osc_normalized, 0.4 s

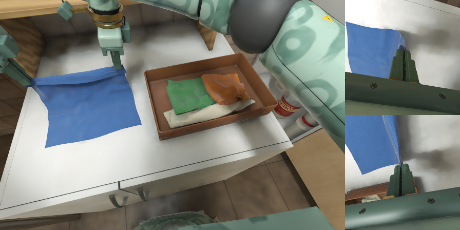R 609 100 120, 0 13 -99, 100 10 1, 2. L 584 344 119, 0 1 -100, 100 10 0, 2. Base. Head -8 60. Camera 238 -9 440, 49 -7 -87, -14 -99 0

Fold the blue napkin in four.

[-0.182, -0.038, -0.053, -0.018, 0.014, 0.083, 0.95, -0.233, -0.044, -0.052, 0.002, -0.004, 0.064, 0.95, 0.000, 0.000, 0.000, 0.000, 0.000]
